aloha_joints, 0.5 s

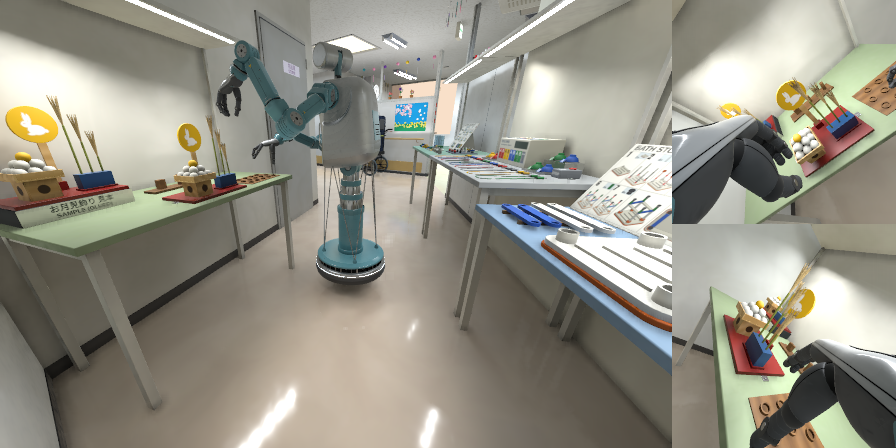R joints 43 -6 -59 89 12 -55 26, 468 194 875, 16 32 -93, 68 65 34, 96, tips 15 -9 124, 21 103 125, 4 103 125. L joints 14 60 51 115 67 -113 2, 356 537 1101, 3 3 -100, -100 -9 -3, 27, tips 15 -26 124, 21 -67 126, 5 -68 125. Torso joints 284. Base. Camera -399 1426 1036, 31 -88 -37, -95 -33 -1
[0.253, 1.046, 0.888, 2.007, 1.169, -1.969, 0.031, 0.28, 0.015, -0.026, 0.124, 0.021, -0.067, 0.126, 0.005, -0.068, 0.125, 0.753, -0.096, -1.035, 1.557, 0.217, -0.965, 0.448, 1.00, 0.015, -0.009, 0.124, 0.021, 0.103, 0.125, 0.004, 0.103, 0.125, 0.284, 0.000, 0.000, 0.000]

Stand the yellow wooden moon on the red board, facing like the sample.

[0.253, 1.046, 0.889, 2.008, 1.169, -1.969, 0.031, 0.62, 0.015, -0.009, 0.125, 0.021, -0.085, 0.126, 0.005, -0.085, 0.125, 0.755, -0.095, -1.034, 1.556, 0.223, -0.964, 0.444, 1.00, 0.015, -0.009, 0.124, 0.021, 0.103, 0.125, 0.004, 0.104, 0.125, 0.284, 0.000, 0.000, 0.000]
